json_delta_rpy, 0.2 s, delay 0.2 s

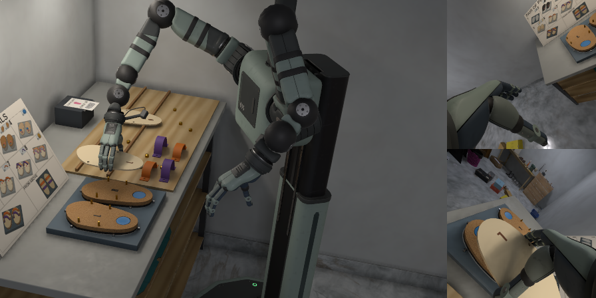R 498 -119 124, -5 5 -100, 48 88 2, 81, tips 13 -18 99, 17 96 100, 3 97 101, -10 97 98. L 327 416 296, -1 -1 -100, -100 -1 1, 81, tips 13 10 103, 18 -89 104, 3 -90 105, -11 -90 102. Base. Camera 764 1451 1051, -32 -82 -48, -94 32 9

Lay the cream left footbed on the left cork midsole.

{"right": {"position": {"x": 15.7, "y": 52.2, "z": -1.0}, "rotation": {"roll": -0.2, "pitch": -0.2, "yaw": 0.3}}}
